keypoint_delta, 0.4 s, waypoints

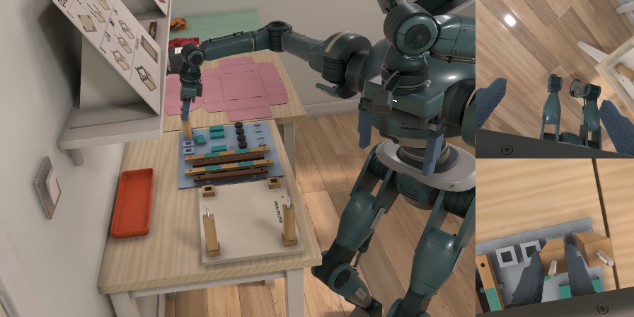R -238 732 1416, -25 97 -2, -9 0 100, 25. L 225 442 662, 0 100 0, -65 0 76, 110. Base. Camera 840, -4 55 84, 100 8 0

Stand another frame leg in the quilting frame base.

R502472494497499524502499474 B500500500
